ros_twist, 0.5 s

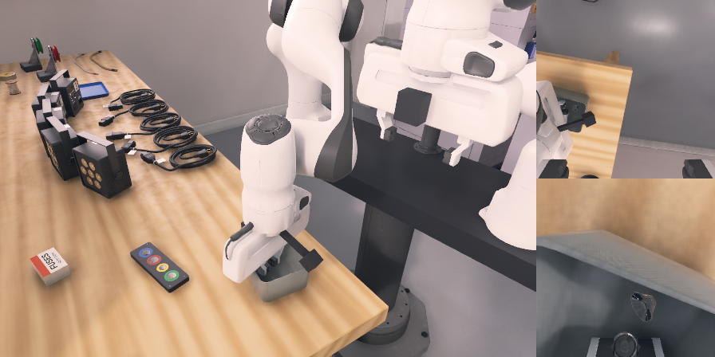R 642 99 29, 0 0 -100, 99 13 0, 15. L 527 278 311, 0 0 -100, 0 100 0, 80. Camera 993 488 553, -56 -63 -54, -74 67 0

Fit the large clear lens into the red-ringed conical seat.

right_twist: {linear: {x: 0.002, y: -0.019, z: 0.002}, angular: {x: 0.00, y: 0.00, z: 0.19}}
right_gripper: {position: 0.015}
left_twist: {linear: {x: 0.000, y: 0.000, z: 0.000}, angular: {x: 0.00, y: 0.00, z: 0.00}}
left_gripper: {position: 0.080}
